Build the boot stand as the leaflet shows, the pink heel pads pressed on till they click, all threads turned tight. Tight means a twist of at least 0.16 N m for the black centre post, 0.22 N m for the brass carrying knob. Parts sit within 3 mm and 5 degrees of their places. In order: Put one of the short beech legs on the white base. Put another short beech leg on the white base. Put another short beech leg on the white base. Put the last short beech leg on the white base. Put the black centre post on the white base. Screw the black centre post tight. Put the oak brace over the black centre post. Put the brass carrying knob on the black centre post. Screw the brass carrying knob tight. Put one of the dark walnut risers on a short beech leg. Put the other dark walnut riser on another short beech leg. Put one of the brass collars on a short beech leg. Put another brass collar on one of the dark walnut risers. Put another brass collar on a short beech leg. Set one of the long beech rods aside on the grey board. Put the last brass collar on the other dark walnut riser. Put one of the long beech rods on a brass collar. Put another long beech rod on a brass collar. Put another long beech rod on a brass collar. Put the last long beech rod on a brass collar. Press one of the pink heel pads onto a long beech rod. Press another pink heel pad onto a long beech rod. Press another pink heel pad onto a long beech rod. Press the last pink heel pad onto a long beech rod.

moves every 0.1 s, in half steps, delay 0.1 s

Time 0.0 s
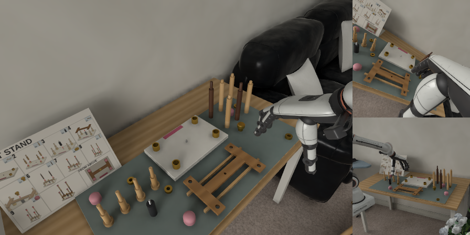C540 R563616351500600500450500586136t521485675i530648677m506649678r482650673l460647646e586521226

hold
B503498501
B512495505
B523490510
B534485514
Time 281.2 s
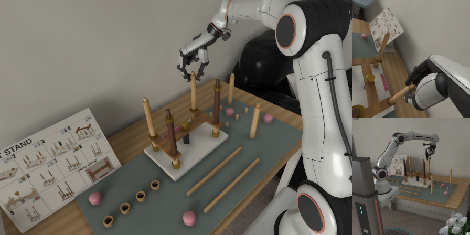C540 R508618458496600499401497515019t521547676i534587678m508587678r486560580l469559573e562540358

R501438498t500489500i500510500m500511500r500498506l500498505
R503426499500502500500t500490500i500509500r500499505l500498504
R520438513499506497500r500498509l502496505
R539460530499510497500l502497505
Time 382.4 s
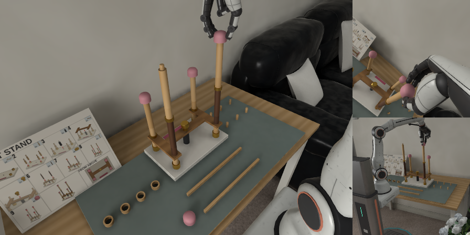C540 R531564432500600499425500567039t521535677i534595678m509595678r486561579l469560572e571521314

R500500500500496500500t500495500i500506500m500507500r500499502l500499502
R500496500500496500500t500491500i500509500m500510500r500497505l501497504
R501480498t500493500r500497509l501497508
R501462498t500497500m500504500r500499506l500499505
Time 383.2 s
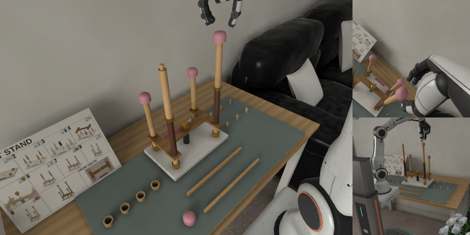C540 R531550432500600500423500564058t521527676i534605678m509606678r486558590l469556581e570521317

R479538441498472499500r500500503l500500502
R477568436500468500500l500500502
R477582433500466500500r500499502l500500502
R475584432497466501500l501499501
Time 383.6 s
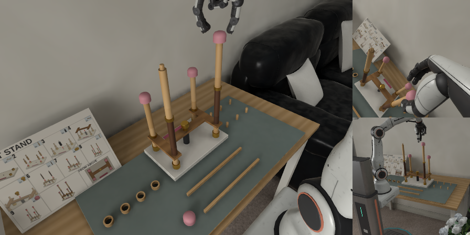C540 R526560419501600500411501545058t521527676i534606678m509606678r486558593l469556583e571520308

R475584432497466501500l501499501
R477584433497466501500
R478582431499466502500
R477582433499466502500
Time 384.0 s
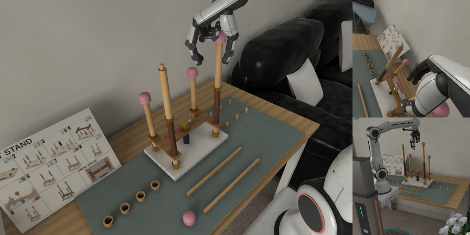C540 R520579405501600500402501520058t521527676i534606678m509606678r486557594l470555585e572520300

R477584433497466501500
R477584433497466501500
R477582433497466501500
R477584433497466501500
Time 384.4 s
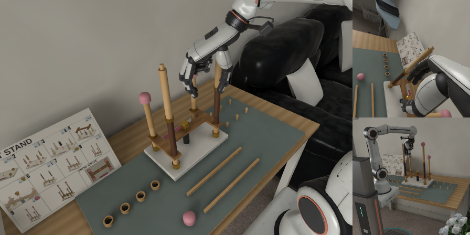C540 R515595392500600501400500497058t521527676i534606678m509606678r486557594l470555585e573520297

R475586432497466501500
R476582435499468502500
R476582435499468502500
R477584433499466502500
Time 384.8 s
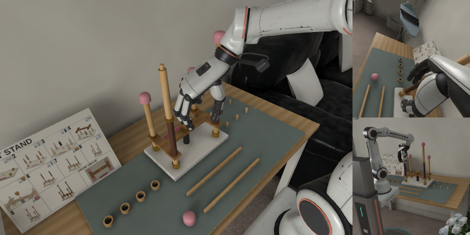C540 R510614377501600501404501472058t521527676i534606678m509606678r486557594l470555585e574520298

R477584433499466502500
R477582433499466502500
R477584433499466502500
R477582436499468502500
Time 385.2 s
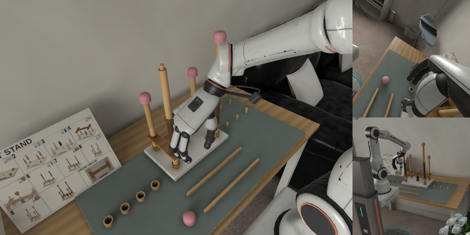C540 R504632362501600501415501448058t521527676i534606678m509606678r486557594l470555585e572520302

R477584433499466502500
R476582435499466502500
R478582439499468502500
R480582444498472504500
